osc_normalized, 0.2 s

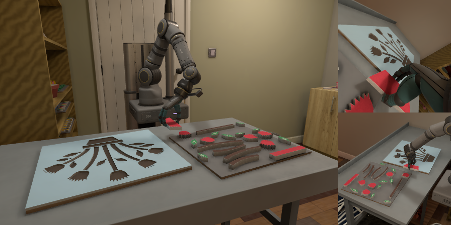R 417 -4 74, 0 1 -100, 7 -100 -1, 43, tips 13 12 105, 18 67 105, 4 68 105. Base. Camera 1215 -286 329, -92 31 -24, 33 94 -2

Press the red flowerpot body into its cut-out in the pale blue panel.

[-0.034, -0.170, -0.002, -0.002, -0.008, -0.234, 0.31, 0.006, 0.012, 0.000, 0.000, -0.006, 0.000, 0.000, 0.000, 0.000, 0.000, 0.000, 0.000]
